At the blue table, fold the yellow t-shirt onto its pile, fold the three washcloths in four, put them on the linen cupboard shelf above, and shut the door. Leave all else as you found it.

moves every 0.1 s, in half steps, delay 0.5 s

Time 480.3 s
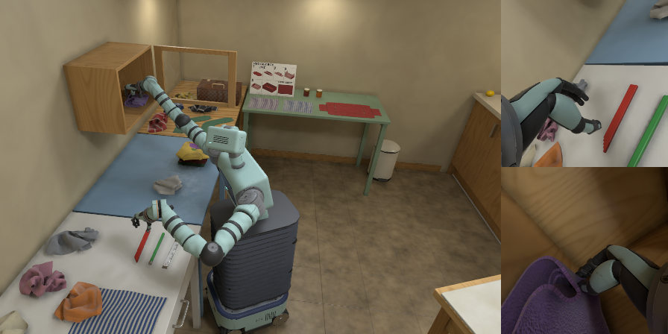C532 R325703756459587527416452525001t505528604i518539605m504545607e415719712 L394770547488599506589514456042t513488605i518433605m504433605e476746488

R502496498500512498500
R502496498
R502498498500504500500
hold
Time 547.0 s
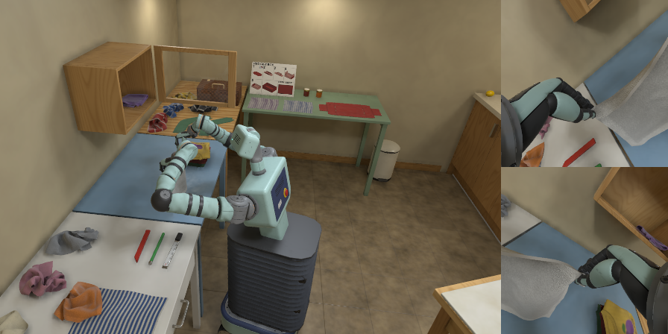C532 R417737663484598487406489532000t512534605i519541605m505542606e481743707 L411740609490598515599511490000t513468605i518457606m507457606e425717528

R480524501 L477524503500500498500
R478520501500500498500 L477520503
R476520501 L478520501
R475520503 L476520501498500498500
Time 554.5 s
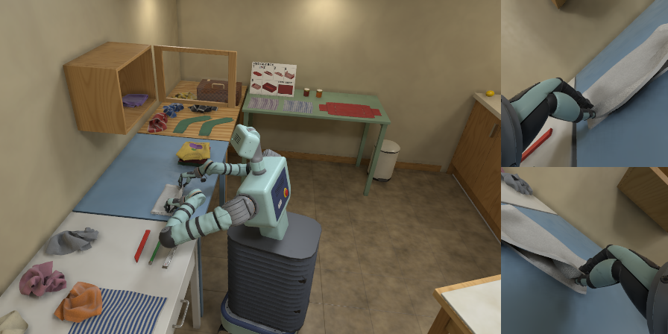C532 R415800666461591485408463514000t511534605i518542605m503542606e515793706 L408800613464592514592538491000t513468605i518457606m506456606e427770532

R502496500 Lt499503500i500501500m500499500
Ri498503499
Ri499500501m500500501 Lt499503500
Ri499498501m500498501
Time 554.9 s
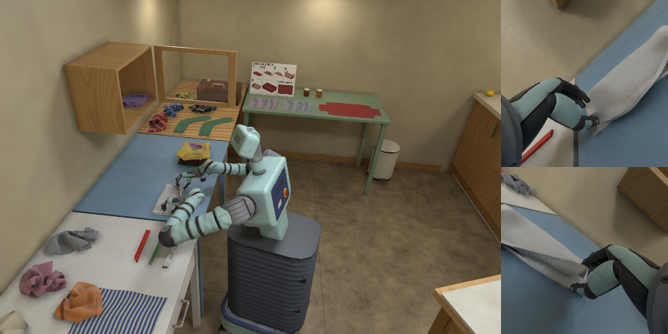C532 R415799666461591485408463514033t513516604i518562605m504562605e514792706 L408799613463592514592538491033t513483605i518437605m504438606e426769532

Ri499496501m501497501 Lt499502500
Ri499496501m501496501
Ri499496501m501496501 Lt500501500
Ri499496501
Rm501497500 Lt499500500
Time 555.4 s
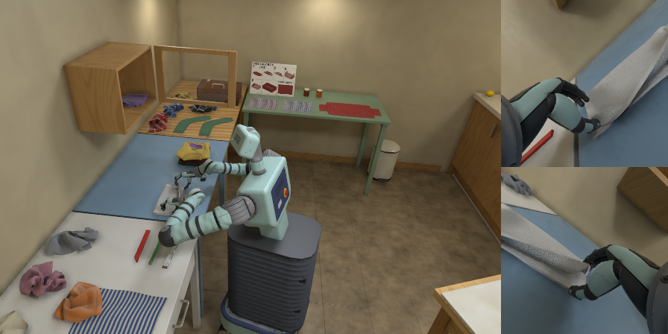C532 R415799667461591485408463514043t513515604i518570604m503570604e514792706 L408799613464592514592538491037t513486604i517437605m503436605e426768532

Ri499497500
hold
hold
R504494497i500499500 L504496499t500500501
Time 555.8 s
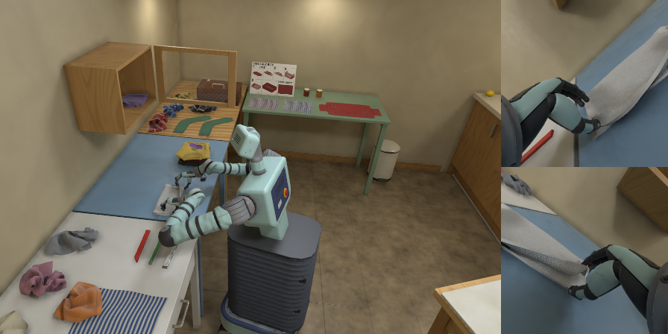C532 R415799667461591485408463514038t513515604i517566605m503565605e514792706 L408799613464592514592538491037t513486604i517437605m503436605e426768532

R508494497 L508494499t500499501
R515492496 L512490498
R517488496 L516488498
R515486496i499500499 L514486498
R513484496m501500499 L512484498500500498500
R510482497503498496500 L510482497499502496500t500500499
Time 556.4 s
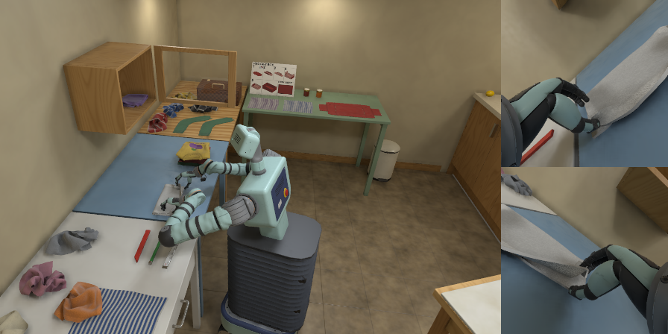C532 R415799666461591485408463514036t513515604i518563606m503563606e514792706 L408799612464592514592538491036t513485605i517437605m503436605e426768532

R508482497505498495500m501501500 L508480499497504496500
R508480497505498495500 L506480499497504496500
R506478499505496495500 L506480499497504496500
R504480499i499500501 L504482499
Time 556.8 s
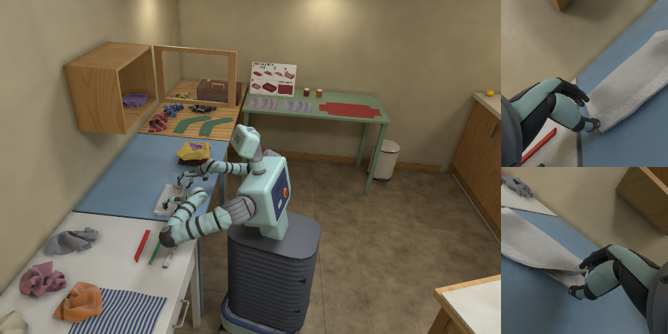C532 R418797666461591485408463514036t513515604i518563605m504563605e516792707 L411797612464592514592538491036t513485605i518437605m503436605e427769532

R502486498503498496500 L502486498498502498500
Le496488499
R500496500500500500500
hold
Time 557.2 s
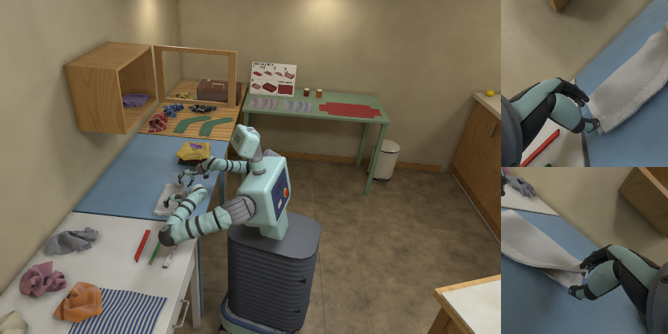C532 R420793665464592487407466511036t513515604i518563605m504563605e514790708 L412793612468594513593534488036t513485604i518437605m503436605e426768532

hold
hold
R502502498
R502506498i499499499m500501500
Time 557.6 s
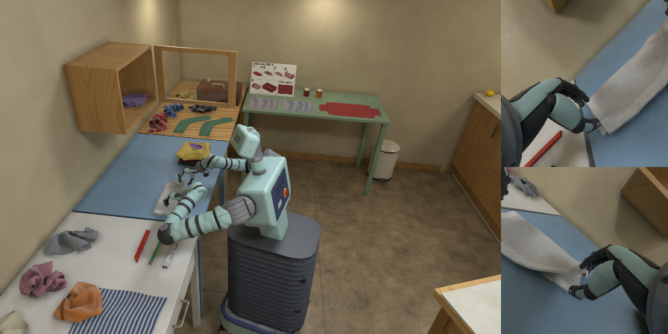C532 R420791665467593488406467509037t513515604i518564606m504564605e512787709 L412791612469594512594532486036t513485604i518437605m503436605e425766532

R500510500
R500512500
R500514500
R500514502m501500500
R502512500
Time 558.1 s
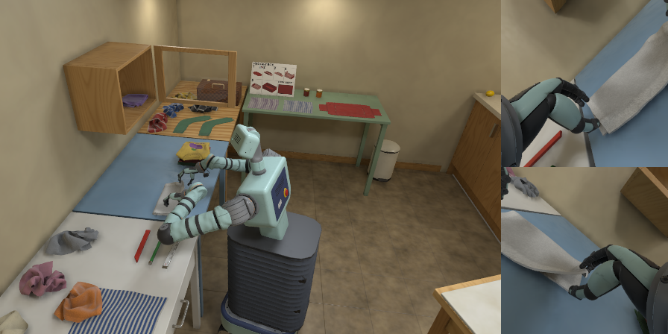C532 R420792665466593488406467509037t513515604i518564606m504564605e512787709 L412791612469594512594532486036t513485604i518437605m503436605e425766532

R502508498i499499500
hold
R500498500m500500501
hold
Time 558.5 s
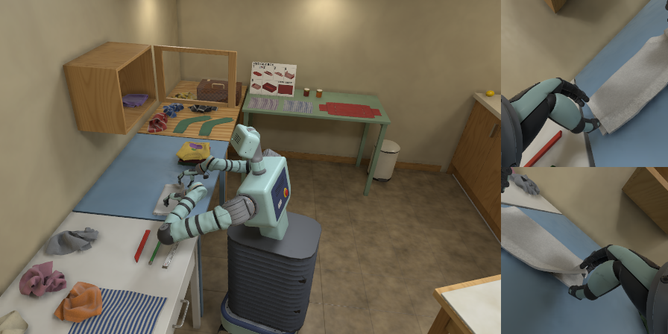C532 R419796666466593488406467509037t513515604i518564605m503564605e513789708 L412791612469594512594532486036t513485604i518437605m503436605e425766532

Ri500499500
R502496498
Ri500494500m500508500
Ri500493500m500513501
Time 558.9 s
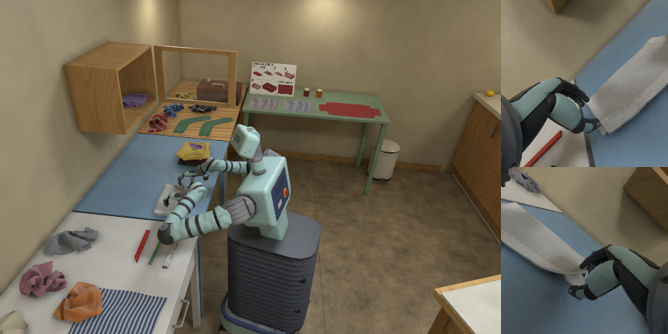C532 R419798666466593488406467509036t513515604i518564605m503563605e515790708 L412791612469594512594532486036t513485604i518437605m503436605e425766532

Rm500514501
Rm500514500
Rm500514499
Rm500514498
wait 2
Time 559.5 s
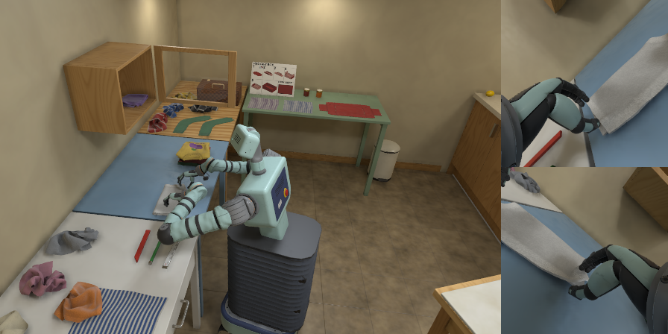C532 R419797666466593488406467509037t513515604i518559605m503570606e514790708 L412791612469594512594532486036t513485604i518437605m503436605e425766532

hold
hold
hold
R502490498 L504490501e508512501
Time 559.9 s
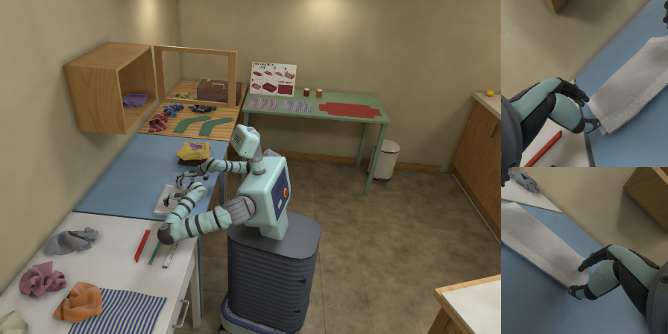C532 R419797666466593488406467509045t513515604i518556605m503588606e514790708 L412791612469594512594532486036t513485604i518437605m503436605e425766532

R502474498e501486490 L504474501e528534502
R504454499e504470482 L504454499502500502500e550544503
R504444499e506458483 L504446497e567546511
R504444499e504452484 L504444499e576546522
R502456498500500500500e506456485 L504454501e572530524
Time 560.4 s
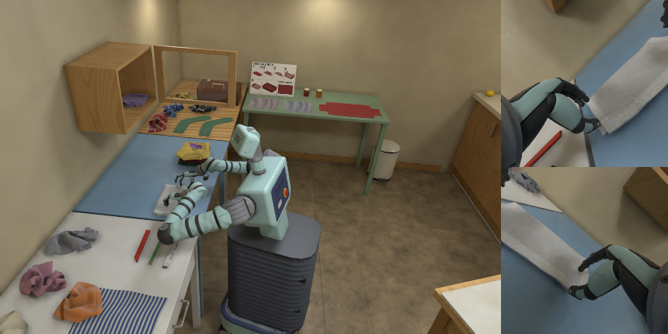C532 R419797666466593488406467509047t513515604i518556605m503593605e514790708 L412791612469594512594532486036t513485604i518437605m503436605e425766532

R500462500e508458485 L502462500e575524528
R498468500e508462483 L500470500e586526534
R500482500e511472481 L500484500500500500500e590526536
R502496500e508488487 L500496498e570526534
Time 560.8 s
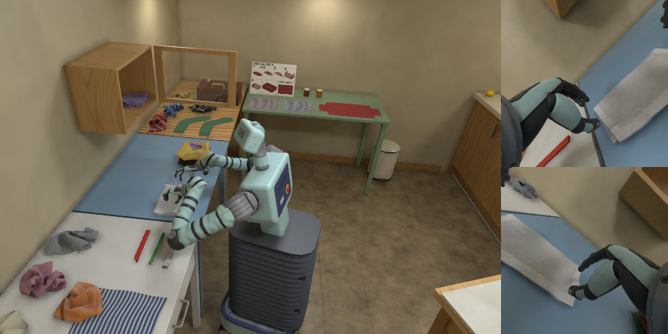C532 R420787666466593488406467509047t513515604i518556605m503593605e515784706 L413781612469594513593533486036t513485604i518437605m503436605e435774534

R500500498500500500500 Le532518518
L500500500
hold
R502494498
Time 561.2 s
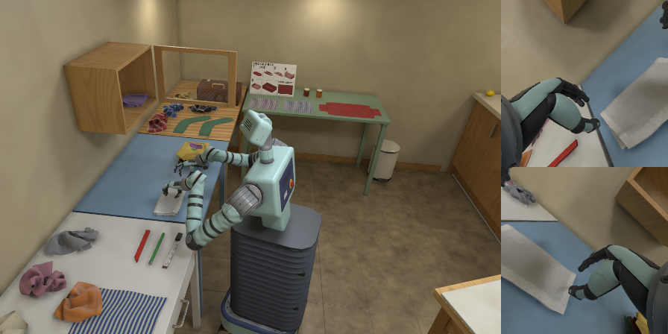C532 R419780666466593488406467509047t513515604i518556605m503593605e517774702 L413773612469594513594532486036t513485604i518437605m503436605e453781541

R504494499500500500500 B503498504
B511491516
L500498500498500500500 B524483534
B535476548
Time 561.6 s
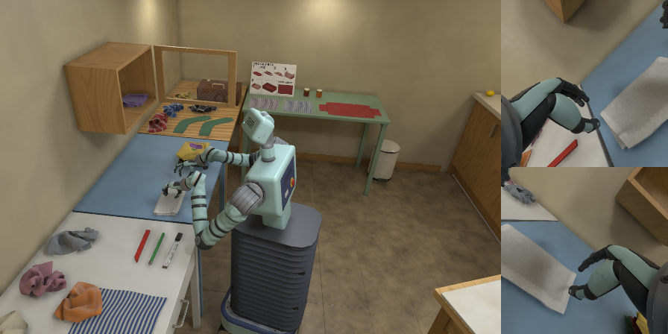C532 R419780666466593487406467509047t513515604i518556605m503593605e518773701 L412774612469594513594532486036t513485604i518437605m503436605e462785545

B541471556
B542471557
B537475551
B526482537
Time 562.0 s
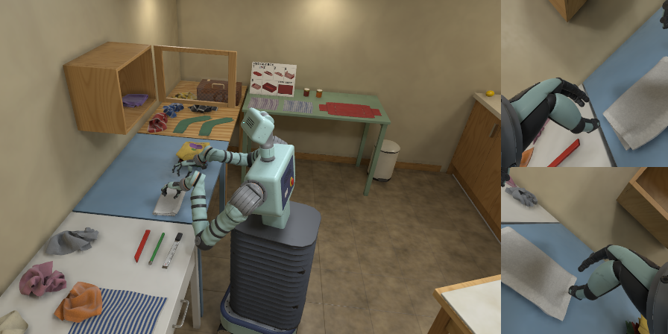C532 R416779664467593487406467506047t513515604i518556605m503593605e514773703 L411773610468594512594533489036t513485604i518437605m503436605e462785546

L510492489 B513491519
hold
hold
hold
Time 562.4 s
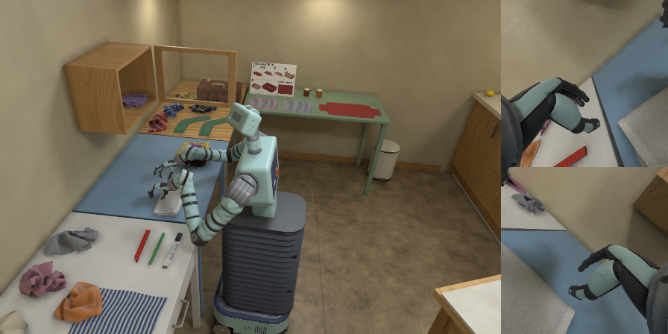C532 R390781661470593480406468490047t513515604i518556605m503593605e484773713 L394775607468595505595532505036t513485604i518437605m503436605e457785550

hold
hold
hold
hold
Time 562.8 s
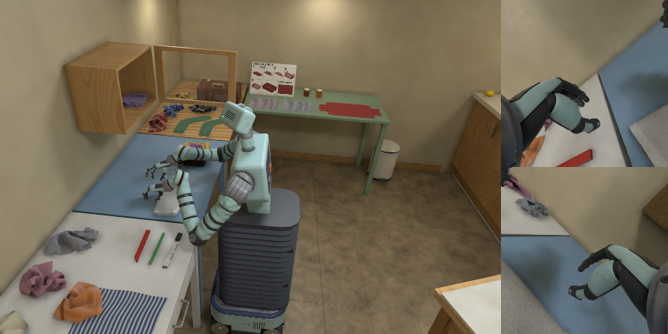C532 R384780657471593480407467485047t513515604i518556605m503593605e470773716 L391774603467594504594532510036t513485604i518437605m503436605e456785551

hold
hold
R504496499t500494500i500506500m500490501 L502498500500502500500t500501500i500498500m500499500
R506498499500498500500t500491500i500516500m500480501 L500498502500504500500t500507500i500493500m500493500
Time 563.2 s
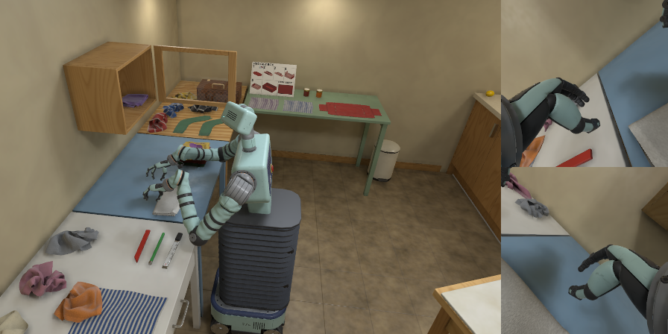C532 R383780658471593479406468486047t513515604i518556605m503593605e471773716 L390774604467594504594532510036t513485604i518437605m503436605e455785551

R512496500502494498500 L499496504498506500500t500509500i500491500m500491500
R518496498504492499500t500496500 L501496508498510498500
R527494497504488499500 L502496512498514498500m500497500
R531494498504486499500 L502496514498518498500
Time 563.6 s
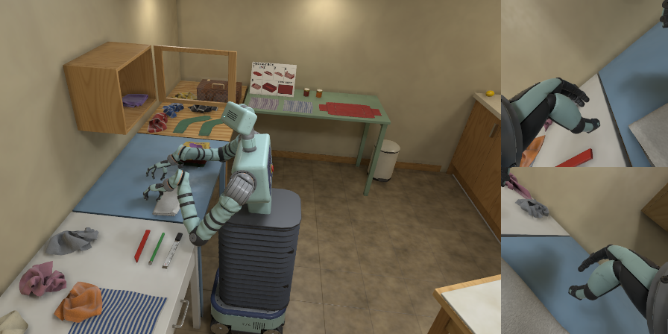C532 R384780657471593480407467486047t513514604i518557605m503592605e471773716 L391774603467594504594532509036t513485604i518437605m503436605e455785551

R535494497504484497500 L502496516496522497500
R539496497506482497500 L500498518496526497500
R541496495506480497500 L499498520497528496500
R541494495507478495500 L499498522497528496500e476478481
